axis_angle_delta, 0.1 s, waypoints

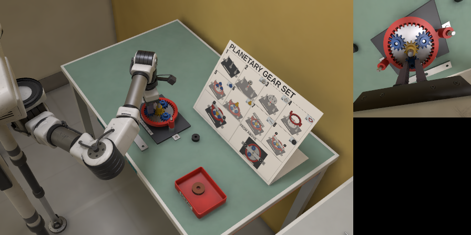R 630 -48 929, 1 1 -100, -11 -99 -1, 16. Base. Camera 311 -909 1932, 29 59 -76, 90 -44 0

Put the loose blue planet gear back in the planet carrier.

position: 0.0 0.0 -0.8; gripper: 0.0
base: 0.0 0.0 0.0
